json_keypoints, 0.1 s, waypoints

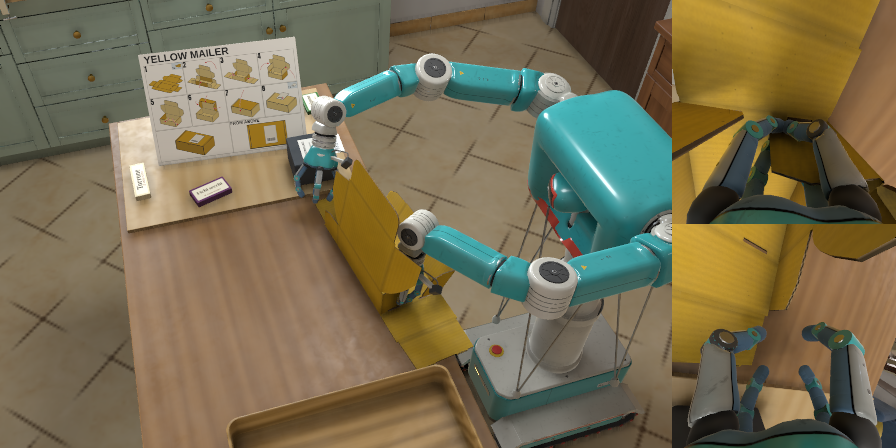R 701 -232 73, 30 43 -85, 93 -33 16, 55, tips 0 -34 123, 35 0 123, 0 34 123, -35 0 123. L 593 99 17, 17 7 -98, 38 92 13, 0, tips 0 6 122, 7 0 123, 0 -7 123, -7 0 123. Base. Camera 986 1000 1329, -18 -65 -73, -96 28 -2
{"right": {"points": [665.2, -283.5, 175.3, 666.4, -219.9, 66.8, 736.3, -245.0, 79.0], "thumb": [0.0, -34.4, 123.4], "index": [34.6, 0.0, 123.4], "middle": [0.0, 34.3, 122.9], "ring": [-34.6, 0.0, 123.0]}, "left": {"points": [572.4, 91.2, 135.2, 596.3, 108.6, 18.5, 588.8, 90.3, 15.9], "thumb": [0.0, 6.3, 121.5], "index": [7.4, 0.0, 122.7], "middle": [0.0, -7.0, 122.8], "ring": [-7.3, 0.0, 122.7]}, "base": [0.0, 0.0, 0.000]}

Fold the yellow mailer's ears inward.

{"right": {"points": [676.9, -279.8, 129.4, 679.8, -217.1, 20.4, 749.3, -243.0, 33.4], "thumb": [0.0, -34.8, 123.0], "index": [35.4, 0.0, 123.3], "middle": [0.0, 34.6, 122.9], "ring": [-34.7, 0.0, 122.9]}, "left": {"points": [571.9, 91.0, 129.3, 594.5, 109.0, 12.4, 586.7, 90.7, 9.9], "thumb": [-1.0, -17.8, 102.5], "index": [-29.6, -1.0, 83.8], "middle": [-1.0, 31.0, 80.8], "ring": [30.7, -1.0, 85.7]}, "base": [0.0, 0.0, -0.001]}
